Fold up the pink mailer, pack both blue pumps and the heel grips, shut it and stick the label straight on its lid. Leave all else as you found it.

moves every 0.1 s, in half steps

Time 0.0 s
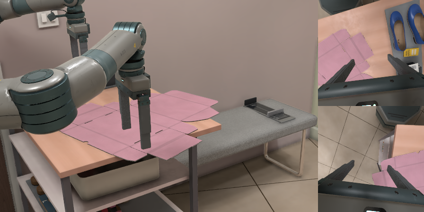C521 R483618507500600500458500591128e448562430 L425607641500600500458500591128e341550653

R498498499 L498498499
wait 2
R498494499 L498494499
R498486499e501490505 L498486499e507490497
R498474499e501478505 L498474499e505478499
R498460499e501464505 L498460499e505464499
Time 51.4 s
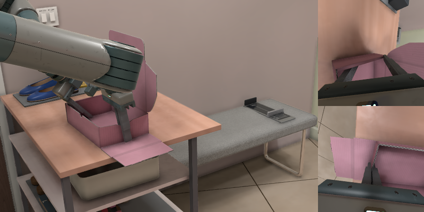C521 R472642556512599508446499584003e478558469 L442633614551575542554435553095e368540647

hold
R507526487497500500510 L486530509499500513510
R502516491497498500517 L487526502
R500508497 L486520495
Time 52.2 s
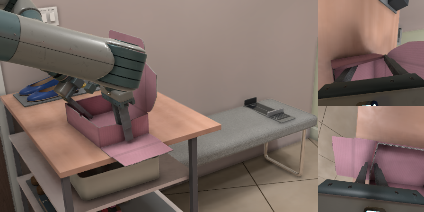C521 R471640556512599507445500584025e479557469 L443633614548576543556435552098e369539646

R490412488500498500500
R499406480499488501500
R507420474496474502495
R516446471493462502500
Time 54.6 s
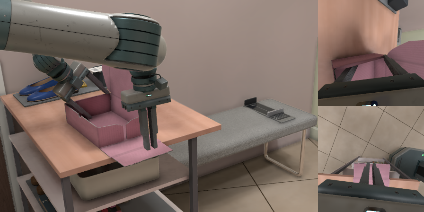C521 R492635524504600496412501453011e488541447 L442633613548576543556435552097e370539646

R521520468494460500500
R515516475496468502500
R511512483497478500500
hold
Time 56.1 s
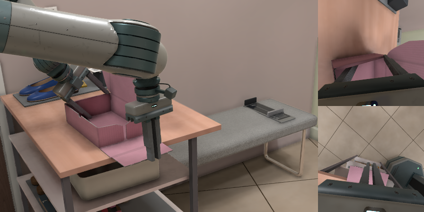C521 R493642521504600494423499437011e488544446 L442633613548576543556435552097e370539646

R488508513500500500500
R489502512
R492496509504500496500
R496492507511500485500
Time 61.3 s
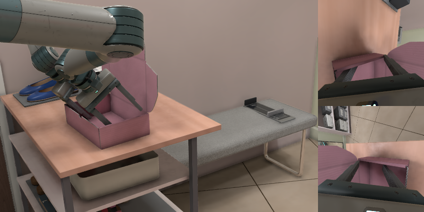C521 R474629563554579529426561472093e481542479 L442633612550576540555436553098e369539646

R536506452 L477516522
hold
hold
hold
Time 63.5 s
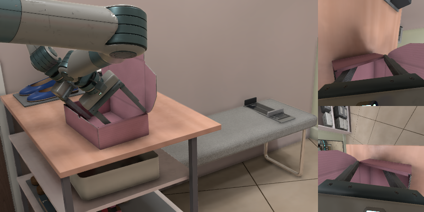C521 R476629561553579531427561471093e482541476 L442633612551577539555436554098e367539647

R531500458
L478516526
hold
hold
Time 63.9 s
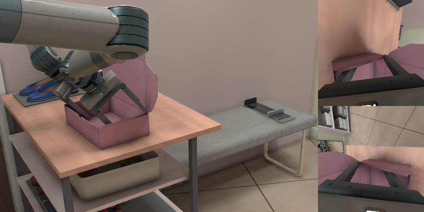C521 R477629560553579532426561472093e483541473 L442633611552577538555437555098e367539647

R524508468
R521514468
R519522471
R514530472484500491500
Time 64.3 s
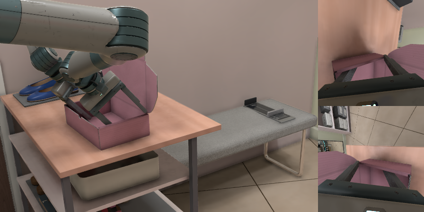C521 R477629560553578532426561472092e483542474 L442633611552577538555437555098e367539647

R513538474484502491500
R509546476
R510546477
R509540478
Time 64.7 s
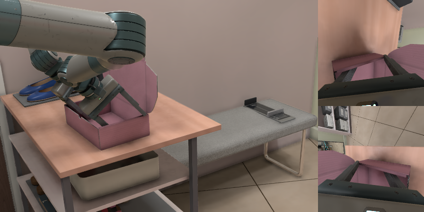C521 R476632560556577531428563472094e481544475 L442633611551577538555437555098e367539647

hold
hold
hold
hold
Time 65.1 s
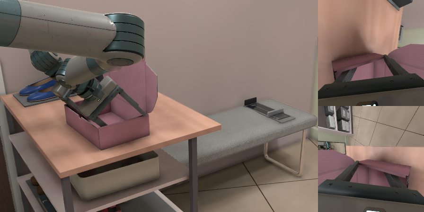C521 R476633560557576531429565472095e480545476 L442633611551577538555437555098e367539647

hold
R503524481 L481510518
R497514486486500503505 L485502508509496514500
R490496493 L490486493
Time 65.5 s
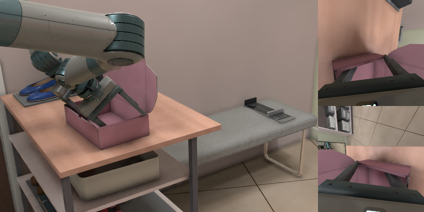C521 R476633561557576530429564471099e480545477 L441633611550577540554436555098e368539647

R483476501487500505488e498470523 L495466479506498514490
R479450502489498509500e504450520 L497446470498502517482
R473430500489494515471 L489432465489506520469
R465436484487492526500 L468440467478510526500
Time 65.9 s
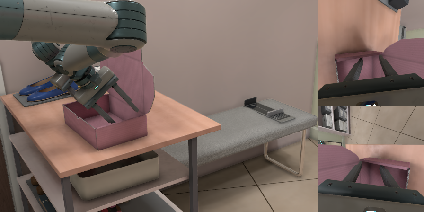C521 R472625561552581525426558466067e481539480 L440625607543582537561443556062e371534646

R458454469484490535485 L449454470473510529487
R453468459483488539500 L441470478470504530500e453442522
R456476457485488540509 L437478491471496525500e451450518
R474486466489486542500 L444488519478480518500e444468519
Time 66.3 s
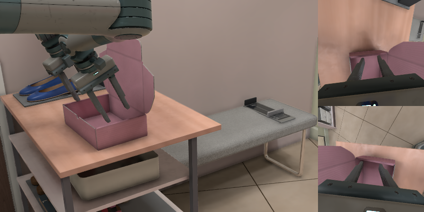C521 R465620555532593520418537457061e485531473 L431619605529593522569463562049e364524650

R498498476490488543511 L448496545483466509497
R516508485495486544500 L454502561489458506500
R526510489496486543509 L456504568492454503500
R526510489499488543500 L458504570492454503500
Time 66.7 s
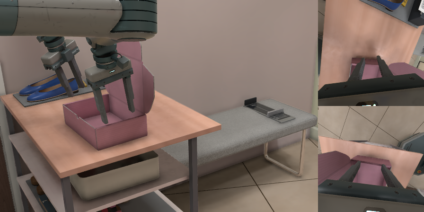C521 R468621552506598517415514449081e488530463 L423620615521596521553471580046e352522653

R525512490499490537500 L456504568493452502500
R518520492500492527500 L455504570493452502500e445496507
R510528495501494517500 L455504570493452502496
R503532497 L455502570492452503500
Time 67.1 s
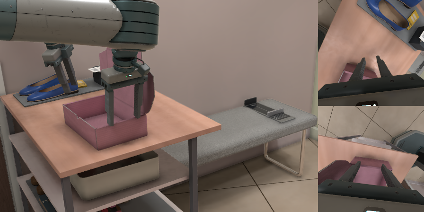C521 R471624552489598517417500445081e488534459 L416621627514597521529476593042e341522654

R500528497 L456504568492452503500
R500518497 L458502567493452505500
R500516494500500500503 L458504567494454503500
R500516494497500500503 L459504568493454502500
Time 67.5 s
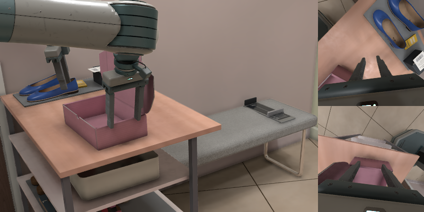C521 R471626552488598518417500445083e488536458 L408621639506598519502480598042e333522655

L458504567493454502496
L459502568492452503500
L460502567492452503500
R498514496499500499500 L459504568492452503500e472498498
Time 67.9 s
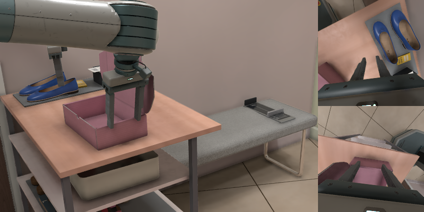C521 R471626552488598518417500445083e488536458 L401622651500599515475486596038e325522654

L459504565494454503500e474496498
L459502563494456503500e477496498
L464500557494460503497e480498498
L472500545496468502500e490500499
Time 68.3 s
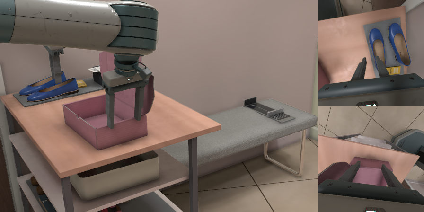C521 R471626552488598518417500445083e488537458 L394623661495599510452489587035e320522654

L481500529497478500500
L491500513
L496498504500494500500
hold
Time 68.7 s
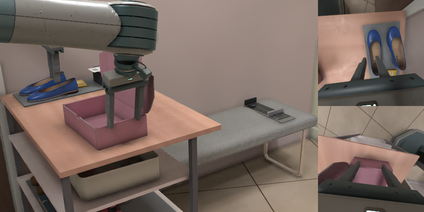C521 R471626552488598518417500445083e488537458 L393623664494599509445490583035e319522654

hold
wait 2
L500508500
L500520500500500500496
L499538501
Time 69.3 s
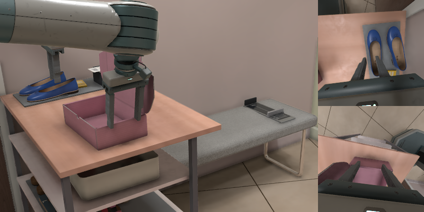C521 R471626552488598518417500445083e488537458 L393625665494599509445490583031e319522654

L497552500500500500497
L497556500
L499552499
L500540497
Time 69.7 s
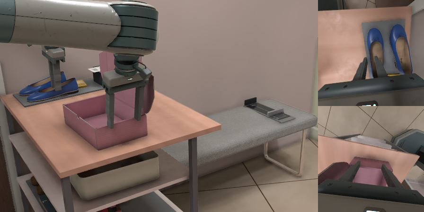C521 R471626552488598518417500445083e488537458 L392634665494599509445490583028e322525654

L501530499
L499518499
L500508500500500500497
hold
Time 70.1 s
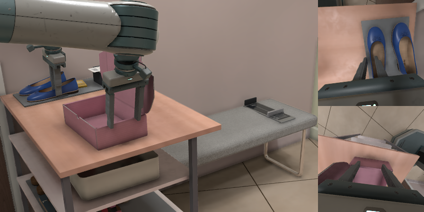C521 R471626552488598518417500445083e488537458 L392638665494599509445490583025e324526654

hold
L500498497
L500498497500500500475
hold
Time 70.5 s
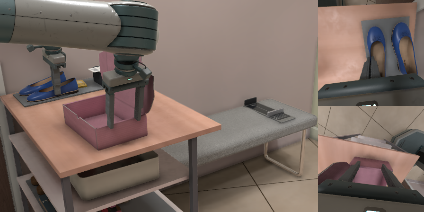C521 R471626552488598518417500445083e488537458 L392638665494599508445490583003e324526654

hold
hold
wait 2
L499484499
L501468496501502501500
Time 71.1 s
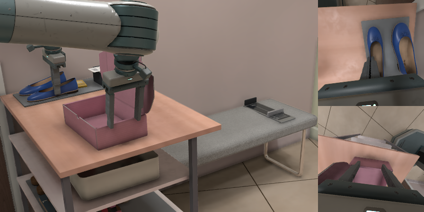C521 R471626552488598518417500445083e488537458 L392637665494599508445490583002e324526654

L506438484501512499500
L513418468500524500500e486472501
L523416448500536500500
L530432429501542501500
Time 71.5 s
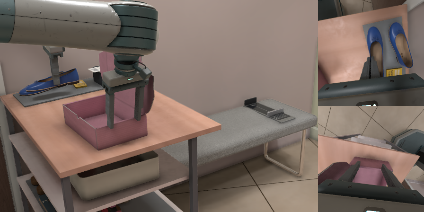C521 R471626552488598518417500445083e488537458 L395625659496599510457490590002e320522654

L533456414501546501500
L538474405500548500500
L540484401500548500500
L542486398500548500500
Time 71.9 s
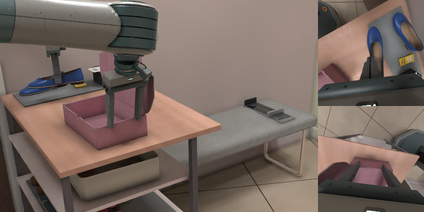C521 R471626552488598518417500445083e488537458 L401620644499599511484489598002e325521654

L541488396500548500500e562492503
L541488396500548500500
L541488396500548500500
L542488398500548500500
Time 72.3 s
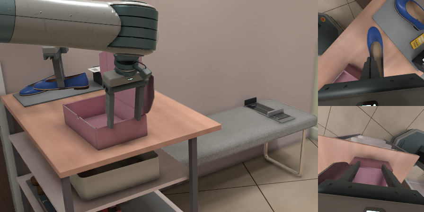C521 R471626552488598518417500445083e488537458 L408618626502599512512488599002e335520655

L552490399499548499500
L564494401499548499500
L582496405500548500500e621498481
L598500408500546500500e636500470
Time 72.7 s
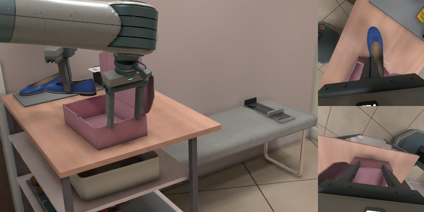C521 R471626552488598518417500445083e488536458 L420618610505599510540489591002e351521653

L609502410500546500500e640496463
L611506412500544500500
L612504413500544497500
L611504415500544497500
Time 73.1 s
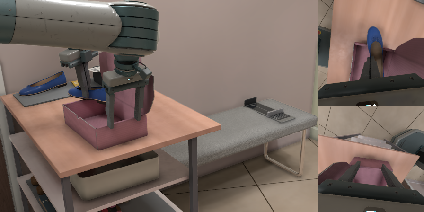C521 R471626552488598518417500445083e488537458 L439619595507599509562489578002e375521646

L606504418500542497500
L597504424501538499500e599506442
L577502440501530499500e577502451
L552500458501522499500e555496464
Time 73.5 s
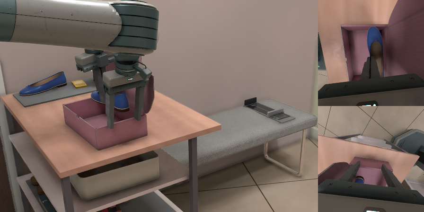C521 R471626552488598518417500445083e488536458 L455620583509599507577488563002e392522636

Re499506510 L526500478e526502481
L511498491e508504494
Le501504499
hold
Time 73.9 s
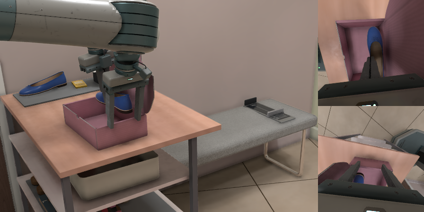C521 R471626552488598518417500445083e488535458 L457620581510599507579488560002e396522634

hold
hold
L500510500500502500500
L499526501499504501500
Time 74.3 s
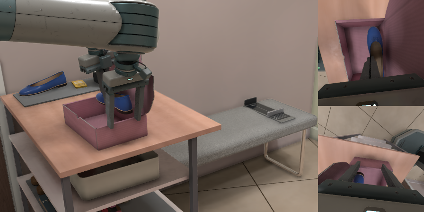C521 R471626552488598518417500445083e488535458 L457621581510599507580488559002e396522634

L499552501
L497572500499504501500e509542490
L499580499
L499578499
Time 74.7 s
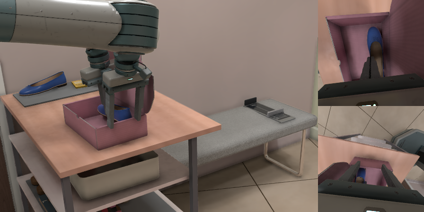C521 R471626552488598519417500445083e488536458 L457633581509599506581489558002e397529633

L500558500
L497542500
L499520499
L499508499500502500511
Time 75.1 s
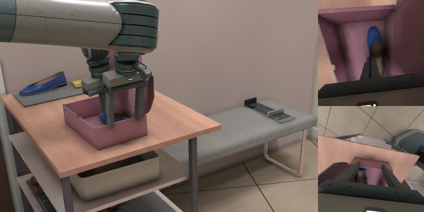C521 R471626552488598518417500445083e488536458 L457639582509599506581489558002e397534632

hold
hold
hold
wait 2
L500486500500498500503
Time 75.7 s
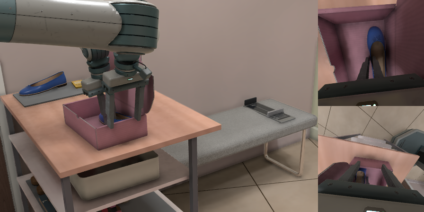C521 R471626552488598518417500445083e488536458 L457640582509599506581489557013e397534632

L499470501500498500506
L489444503500490500500
L476426508500482500500e482454519
L458420522500470500500
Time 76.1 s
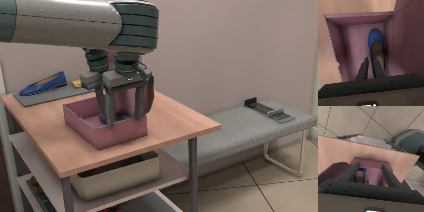C521 R471626552488598519417500445083e488536458 L455632582509599506579489561019e395530634

L445428536500462500500
L430448561499456501500
L423466584499454501500
L418480601500454503500e395486555
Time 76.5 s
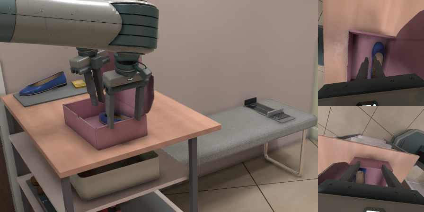C521 R471626552488598519417500445083e488536458 L445622591508599508562489578019e384524642

L417488608500456503500e392488550
L417490608500458503500e389490544
L418492610501458501500e384490540
L418490610500456500500e383492533
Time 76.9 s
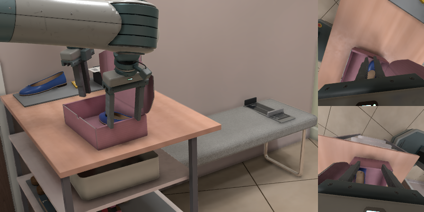C521 R471626552488598518417500445083e488536458 L431620610505600509540490591019e364522650

L417492611500456500500e384494526
L415492610501456501500e382494522
L418492610501458501500e392494514
L420494608501456501500
